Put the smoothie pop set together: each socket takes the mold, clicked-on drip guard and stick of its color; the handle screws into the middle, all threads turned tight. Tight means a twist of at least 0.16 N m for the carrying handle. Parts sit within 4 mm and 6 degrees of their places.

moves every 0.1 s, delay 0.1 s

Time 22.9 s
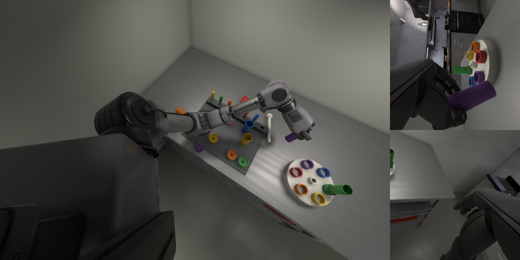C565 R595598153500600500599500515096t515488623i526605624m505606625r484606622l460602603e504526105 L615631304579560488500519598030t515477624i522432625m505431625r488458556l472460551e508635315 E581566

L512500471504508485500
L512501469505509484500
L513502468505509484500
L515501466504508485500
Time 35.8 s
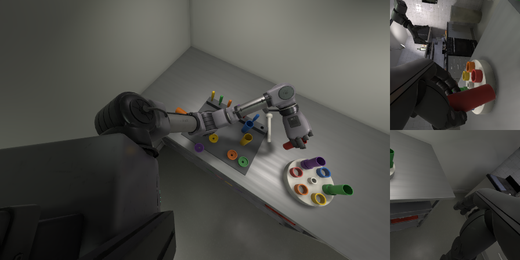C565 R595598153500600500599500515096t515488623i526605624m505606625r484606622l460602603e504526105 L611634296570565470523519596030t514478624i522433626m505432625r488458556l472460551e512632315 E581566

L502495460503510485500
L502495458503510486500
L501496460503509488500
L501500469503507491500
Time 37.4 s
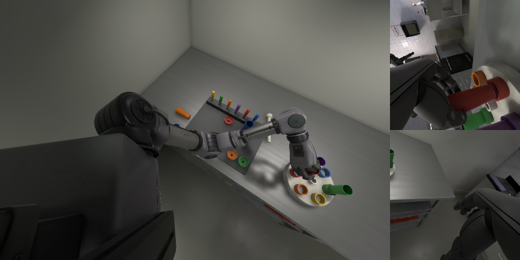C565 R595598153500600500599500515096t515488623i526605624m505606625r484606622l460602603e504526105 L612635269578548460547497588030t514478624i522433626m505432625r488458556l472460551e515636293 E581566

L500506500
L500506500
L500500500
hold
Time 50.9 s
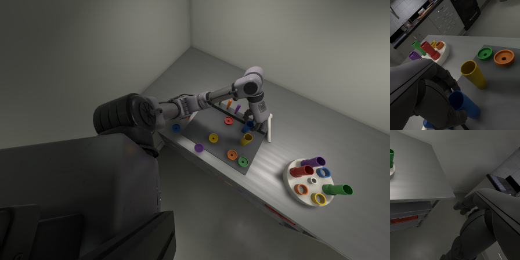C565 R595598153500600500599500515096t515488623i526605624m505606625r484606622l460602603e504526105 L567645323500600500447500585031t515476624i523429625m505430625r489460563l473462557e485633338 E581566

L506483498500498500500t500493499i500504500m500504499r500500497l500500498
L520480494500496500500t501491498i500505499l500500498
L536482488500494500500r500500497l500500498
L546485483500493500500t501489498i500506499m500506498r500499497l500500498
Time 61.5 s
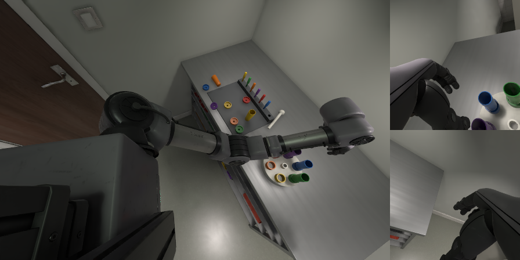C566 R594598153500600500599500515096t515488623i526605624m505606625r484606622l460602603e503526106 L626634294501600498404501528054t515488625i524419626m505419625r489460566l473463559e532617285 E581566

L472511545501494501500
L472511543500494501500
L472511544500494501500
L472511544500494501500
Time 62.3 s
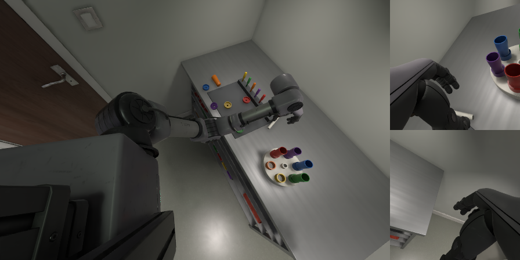C566 R594598153500600500599500515096t515488623i526605624m505606625r484606622l460602603e503526106 L601644333500600500400500509054t515488625i524419626m505419625r489460566l473463559e511634313 E581566

L473510543500493500500
L472511544500493500500
L472511543500493500500
L472511544501493500500
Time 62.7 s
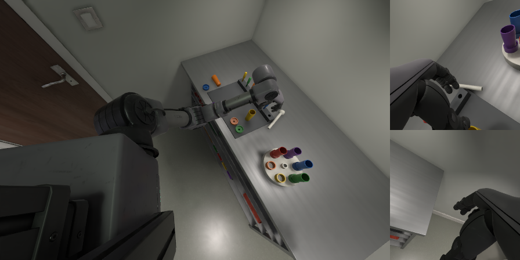C566 R594598153500600500599500515096t515488623i526605624m505606625r484606622l460602603e503526106 L589649352500600500400500499054t515488625i524419626m505419625r489460566l473463559e495634331 E581566

L472511544501493500500
L472511544500493500500
L471511544500493500500
L472511544501493500500
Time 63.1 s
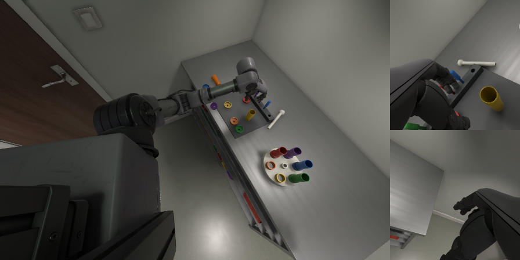C566 R594598153500600500599500515096t515488623i526605624m505606625r484606622l460602603e503526106 L577654371500600500401500488054t515488625i524419626m505419625r489460566l473463559e478628346 E581566

L472511544501493500500
L471511544500493500500
L472510543500493500500
L473511543501493500500
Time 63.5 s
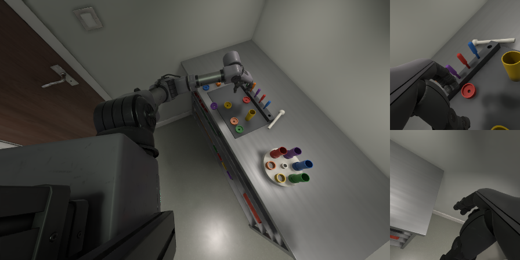C566 R594598153500600500599500515096t515488623i526605624m505606625r484606622l460602603e503526106 L565658390500600501402500478054t515488625i524419626m505419625r489460566l473463559e464617358 E581566

L472511544501494500500
L471511544500494500500
L472511544500494500500
L473511543501494500500
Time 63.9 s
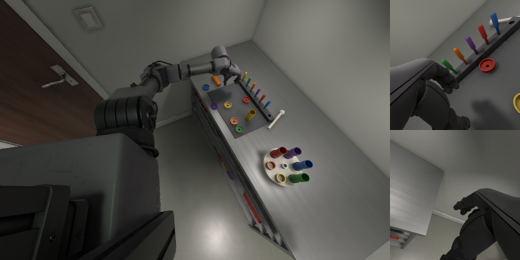C566 R594598153500600500599500515096t515488623i526605624m505606625r484606622l460602603e503526106 L552663410500600501405500469054t515488625i524419626m505419625r489460566l473463559e457608364 E581566

L472511542501495500500
L472510542500495500500
L474510542501495500500
L476510539501496501500
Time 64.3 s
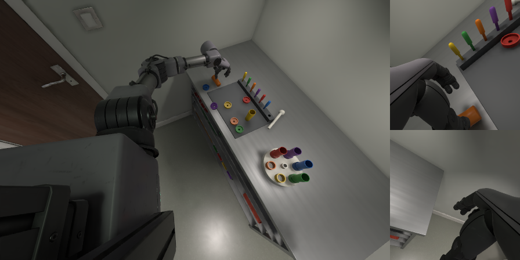C566 R594598153500600500599500515096t515488623i526605624m505606625r484606622l460602603e503526106 L542667426500600501407500463054t515488625i524419626m505419625r489460566l473463559e457604365 E581566

L482511527500497501500
L490511515
hold
L500502501501500500500
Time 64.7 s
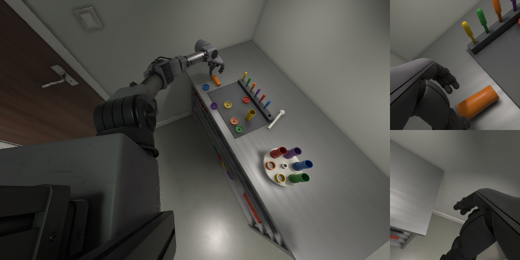C566 R594598153500600500599500515096t515488623i526605624m505606625r484606622l460602603e503526106 L535672436499600501409500459054t515488625i524419626m505419625r489460566l473463559e463606365 E581566

hold
hold
L501507500
L501514500
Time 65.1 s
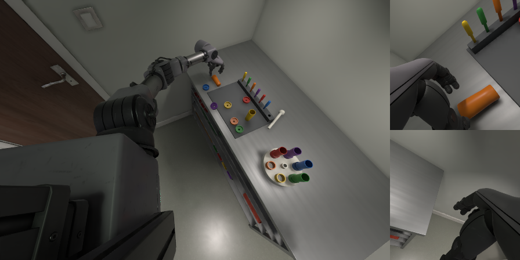C566 R594598154500600500599500515096t515488623i526605624m505606625r484606622l460602603e503526106 L535673436499600502409500459054t515488625i524419626m505419625r489460566l473463559e464607364 E581566

L502521500500499500500
L501523501501499500500t500498500i500502500m500502500
L501520500t500494500i500505500m500505500
L500515500
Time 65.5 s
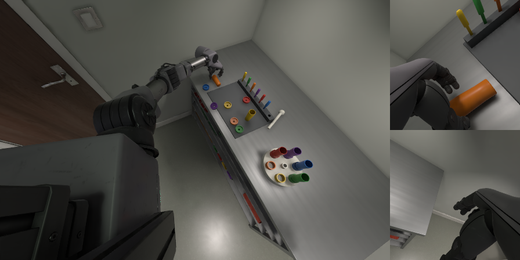C566 R594598153500600500599500515096t515488623i526605624m505606625r484606622l460602603e503526106 L535682436499600502409500459050t515486625i523421626m505421625r489460566l473463559e471612361 E581566

L500507500t500495500i500505500m500505500
L500502500t500496500i499505500m500505500
Lt500496500i499506500m500505500
Lt500496500i499506500m500505500
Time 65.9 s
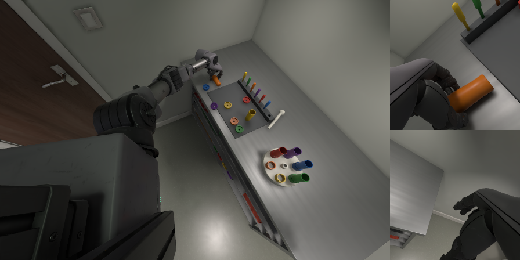C566 R594598153500600500599500515096t515488623i526605624m505606625r484606622l460602603e503526106 L536684436499600502409500459037t515480625i523428626m505427625r489460566l473463559e473612360 E581566

Lt500495500i499506500m500505500
Lt499500500i500503500m500505500
Lt500496499i500503499m500501499
Lt501488497i500505498m500503498r500500498l500499498
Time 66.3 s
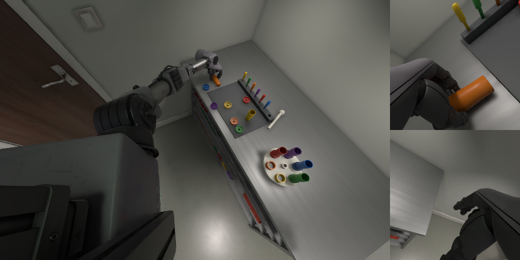C566 R594598153500600500599500515096t515488623i526605624m505606625r484606622l460602603e503526106 L536684436499600502409500459034t515480625i522432626m505431625r489460566l473463559e473612360 E581566

Lt502480496i499508498m500506498r500500497l500500497
Lt502480495i499510498m500508498
L500499500m500509498r500500497l500500498
L501493496501501500500i499511497m500509497r500500497l500500498
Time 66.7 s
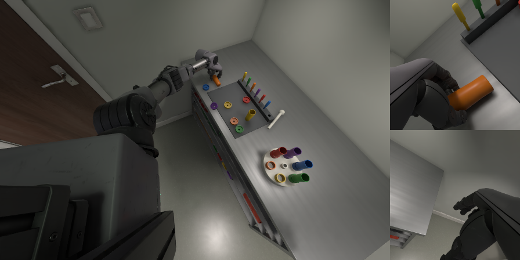C566 R594598153500600500599500515096t515488623i526605624m505606625r484606622l460602603e503526106 L536684436499600502409500459031t515477624i522431626m505430625r489460562l473463556e473612360 E581566

L504487489502502499500l500500498
L509486475505505497500r500500497l500500498
L514487461508508495500
L516488452509510494500r500499497l500499498
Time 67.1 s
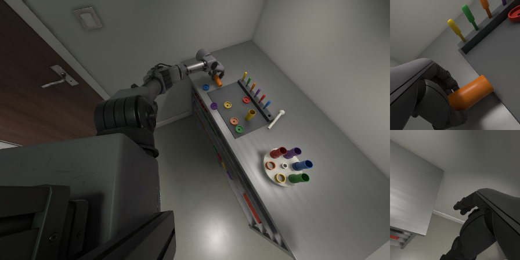C566 R594598153500600500599500515096t515488623i526605624m505606625r484606622l460602603e503526106 L539678427503599511406507466031t515477624i522432625m505431625r489460559l473462554e456610362 E581566

L518487450509511493500
L518486449510512492500
L518486449511512491500r500499499l500499498
L517487451511512492500
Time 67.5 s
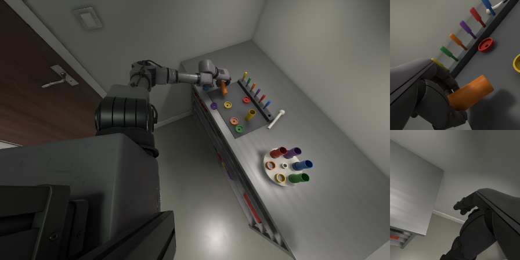C566 R594598153500600500599500515096t515488623i526605624m505606625r484606622l460602603e503526106 L548672405517595525404521484031t515477624i522432625m505431625r488459557l473461552e443607362 E581566

L516488454511513492500
L515488456511513492500
L514489457512512492500
L515489459512512492500
